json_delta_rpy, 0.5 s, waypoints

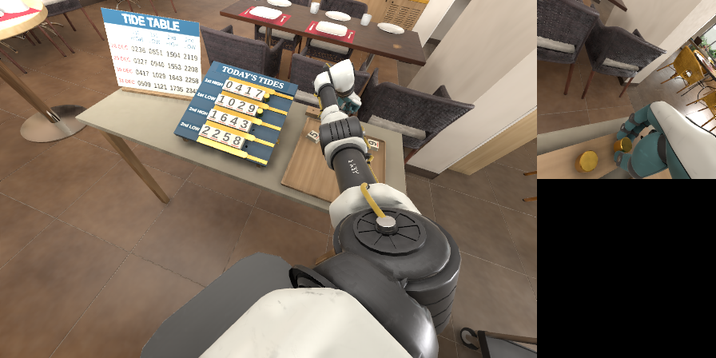R 418 -781 37, -1 0 -100, -26 -97 0, 14, tips 15 30 125, 24 59 126, 7 60 126, -10 40 65, -21 39 58. Base. Head -40 50. Camera 118 -56 531, 38 -41 -83, -64 -77 9

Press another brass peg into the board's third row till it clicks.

{"arm": {"position": {"x": 7.2, "y": 11.9, "z": 43.3}, "rotation": {"roll": -0.8, "pitch": -0.2, "yaw": 0.5}, "grip": 0.00, "thumb": {"thumb_x": 1.9, "thumb_y": 19.8, "thumb_z": -6.3}, "index": {"index_x": -2.4, "index_y": -9.7, "index_z": -3.1}, "middle": {"middle_x": -1.1, "middle_y": -9.5, "middle_z": -3.9}, "ring": {"ring_x": 0.1, "ring_y": -0.1, "ring_z": -5.7}, "little": {"little_x": 1.1, "little_y": 1.0, "little_z": -4.3}}, "head": {"pan": 0.1, "tilt": -0.1}}
